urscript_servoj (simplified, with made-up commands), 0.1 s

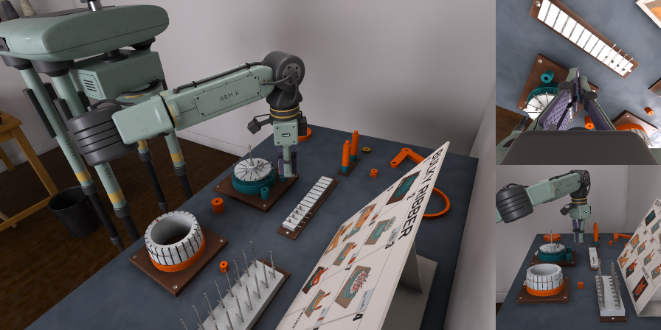R joints 50 109 -78 109 111 -95 30, 669 66 96, 1 0 -100, 53 -85 0, 1. Torso joints 578. Base. Camera 983 -438 516, -55 62 -55, 79 60 -11
servoj([0.8662, 1.8945, -1.3598, 1.9033, 1.9402, -1.6504, 0.5304])
rq_move(254)
set_torso([0.578])
set_base([0.000, 0.000, 0.0000])

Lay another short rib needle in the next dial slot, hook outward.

servoj([0.8412, 1.8579, -1.2817, 2.0262, 1.9599, -1.6908, 0.2161])
rq_move(255)
set_torso([0.579])
set_base([0.000, 0.000, -0.0001])
